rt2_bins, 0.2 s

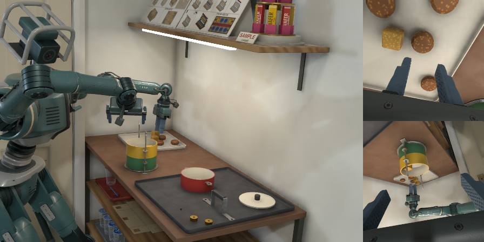R 399 -10 290, -22 68 -70, -95 -30 0, 110. L 358 597 86, -10 -10 -99, 66 -75 0, 39. Base. Camera 941 -1549 725, -21 94 -26, 97 23 5

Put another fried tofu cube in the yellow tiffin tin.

0 128 128 128 128 128 128 0 111 153 118 123 134 127 166 128 128 128
